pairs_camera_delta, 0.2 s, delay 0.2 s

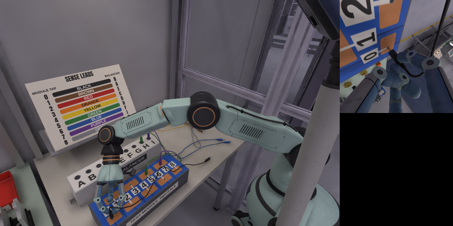R -201 327 614, 6 96 -28, 20 -28 -94, 17, tips 0 27 99, 14 2 145, -8 2 142. Base. Camera 742, 3 -84 -54

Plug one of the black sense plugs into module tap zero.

position x=+0 y=+7 z=+5 grip=-15 thumb thumb_x=+0 thumb_y=+0 thumb_z=+0 index index_x=-12 index_y=+1 index_z=-4 middle middle_x=+14 middle_y=-4 middle_z=-9
